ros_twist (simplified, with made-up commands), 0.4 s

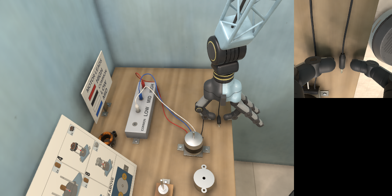R 651 50 13, -6 11 -99, -93 -37 1, 25, tips 0 -25 158, 30 122 159, 0 23 160, -30 125 157. Camera 522 577 725, 43 -52 -74, -85 -50 -13

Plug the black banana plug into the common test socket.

twist: {linear: {x: 0.000, y: 0.001, z: -0.028}, angular: {x: 0.00, y: 0.00, z: 0.00}}
gripper: {position: 0.026}
thumb: {thumb_x: 0.000, thumb_y: 0.000, thumb_z: 0.000}
index: {index_x: 0.000, index_y: 0.000, index_z: 0.000}
middle: {middle_x: 0.000, middle_y: 0.000, middle_z: 0.000}
ring: {ring_x: 0.000, ring_y: 0.000, ring_z: 0.000}
